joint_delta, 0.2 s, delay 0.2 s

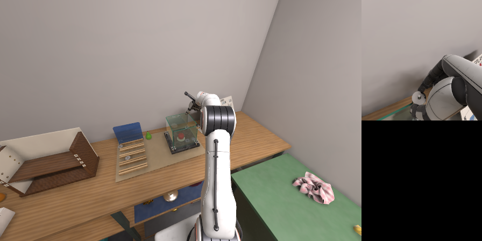R joints 24 36 75 16 27 7, 848 -256 237, 38 34 -86, 70 -71 3, 19, tips 23 36 177, 22 88 178, 9 64 89, -14 61 79, -31 60 72. Torso joints 588. Base. Camera 25 124 791, 76 -28 -59, -35 -94 0

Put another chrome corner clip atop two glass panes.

R500501510514487493485t501522494i503480494m500499500r500500500l501499500 B500500500
